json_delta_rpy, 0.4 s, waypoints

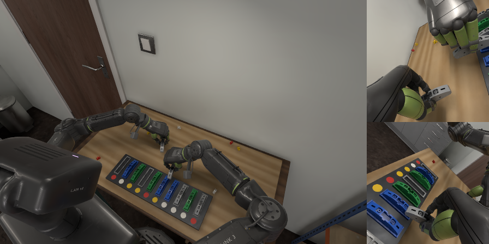R 393 22 94, 0 6 -100, -30 95 6, 2, tips 15 35 124, 16 61 125, 7 44 65, -10 41 58, -21 39 53. L 474 150 95, 2 -4 -100, -59 81 -5, 2, tips 15 -34 124, 16 -60 125, 6 -44 67, -10 -40 59, -21 -40 53. Base. Camera 78 -280 883, 53 40 -74, 59 -80 -1

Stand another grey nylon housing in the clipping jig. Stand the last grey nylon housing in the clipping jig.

{"right": {"position": {"x": -35.6, "y": 48.3, "z": 0.0}, "rotation": {"roll": 0.1, "pitch": -0.3, "yaw": -5.3}, "grip": 0.00, "thumb": {"thumb_x": 1.6, "thumb_y": 16.7, "thumb_z": -6.6}, "index": {"index_x": 3.2, "index_y": -17.0, "index_z": -6.0}, "middle": {"middle_x": 0.0, "middle_y": 1.0, "middle_z": -2.7}, "ring": {"ring_x": -0.4, "ring_y": 0.4, "ring_z": -0.6}, "little": {"little_x": 0.1, "little_y": 1.0, "little_z": -0.6}}, "left": {"position": {"x": -85.6, "y": 48.7, "z": 0.0}, "rotation": {"roll": -0.1, "pitch": 1.0, "yaw": -11.6}, "grip": 0.00, "thumb": {"thumb_x": 2.1, "thumb_y": -16.2, "thumb_z": -5.5}, "index": {"index_x": 2.3, "index_y": 15.8, "index_z": -6.0}, "middle": {"middle_x": 0.0, "middle_y": 0.0, "middle_z": -3.0}, "ring": {"ring_x": -0.1, "ring_y": -0.8, "ring_z": -1.7}, "little": {"little_x": 0.2, "little_y": -0.7, "little_z": -1.0}}, "base": {"forward": 0.1, "left": -0.6, "turn_left": 0.0}}
